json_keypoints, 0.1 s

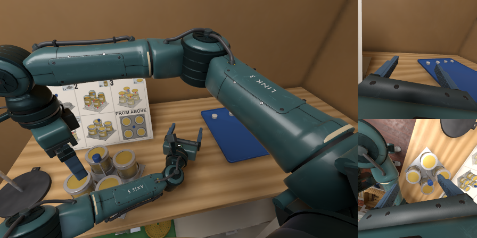R 419 74 235, -1 0 -100, 95 33 -1, 100. L 491 -273 113, 74 -67 0, -67 -74 -1, 95. Base. Head -27 40. Camera 105 -39 546, 68 -35 -65, -46 -89 0
{"right": {"points": [420.0, 74.3, 355.5, 361.7, 54.9, 236.1, 475.4, 94.0, 234.8]}, "left": {"points": [401.9, -192.8, 113.1, 452.8, -315.6, 112.3, 529.4, -230.4, 113.1]}, "base": [0.0, 0.0, 0.000], "head": [-0.478, 0.704]}

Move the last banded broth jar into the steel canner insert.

{"done": true}
